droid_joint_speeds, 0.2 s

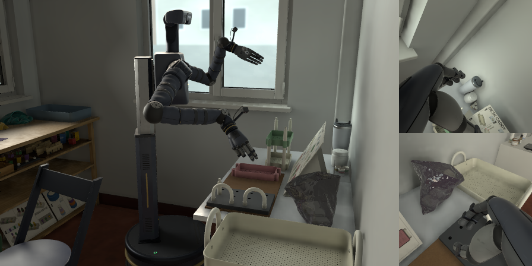R joints -47 54 28 124 9 -71 126, 366 -554 193, 54 -3 -84, -3 -100 2, 30, tips 15 24 124, 24 69 126, 6 70 125, -10 40 66, -22 39 60. L joints 63 39 -25 125 54 -87 121, 539 115 584, 38 -86 -33, -85 -47 25, 96, tips 15 12 123, 21 -106 124, 4 -106 125, -13 -107 122, -28 -104 102. Torso joints 764. Base. Camera -30 -2039 690, 11 96 -25, 99 -11 0

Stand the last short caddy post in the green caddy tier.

[-0.35, -0.98, 0.36, 0.38, -0.34, 0.05, -0.34, 0.68, 0.000, 0.000, 0.000, 0.000, 0.000, 0.000, 0.000, 0.000, 0.000, 0.000, 0.000, 0.000, 0.000, 0.000, 0.000, -0.01, 0.00, 0.00, 0.01, 0.00, 0.01, 0.00, 0.00, 0.000, 0.000, 0.000, 0.000, 0.000, 0.000, 0.000, 0.000, 0.000, 0.000, 0.000, 0.000, 0.000, 0.000, 0.000, 0.004, 0.000, 0.000, 0.00]
